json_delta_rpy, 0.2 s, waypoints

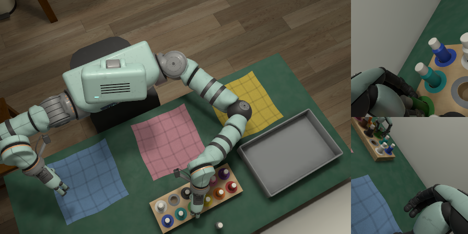R 386 -307 171, 0 0 -100, 97 26 0, 36, tips 13 15 104, 18 64 105, 3 64 105. L 645 64 59, 0 -2 -100, -90 43 -1, 18, tips 12 -23 105, 18 -53 106, 3 -54 105. Base. Camera 682 -45 1152, -32 17 -93, 45 89 1

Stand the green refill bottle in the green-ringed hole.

{"right": {"position": {"x": -0.1, "y": -0.2, "z": 0.0}, "grip": 0.46, "thumb": {"thumb_x": 0.1, "thumb_y": -0.8, "thumb_z": 0.5}, "index": {"index_x": 0.0, "index_y": 0.5, "index_z": -0.2}, "middle": {"middle_x": 0.0, "middle_y": 0.6, "middle_z": -0.2}}, "left": {"position": {"x": 0.0, "y": 0.0, "z": 0.2}, "grip": 0.24, "thumb": {"thumb_x": 0.1, "thumb_y": 1.0, "thumb_z": 0.0}, "index": {"index_x": 0.1, "index_y": -1.5, "index_z": 0.0}, "middle": {"middle_x": 0.0, "middle_y": -1.5, "middle_z": 0.0}}, "base": {"forward": -0.1, "left": 0.1, "turn_left": 0.0}}
